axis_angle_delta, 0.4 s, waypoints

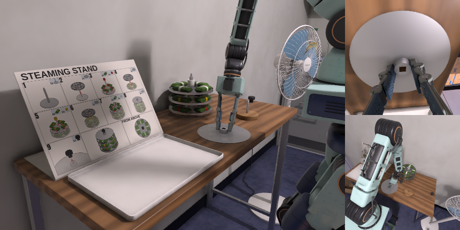R 373 19 29, -5 33 -94, -99 -16 0, 32. Base. Camera 11 917 379, 53 -79 -31, -83 -56 1

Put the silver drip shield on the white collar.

position: 3.6 -2.4 13.0; rotation: -0.46 -0.56 -0.69 0.1; gripper: 2.2
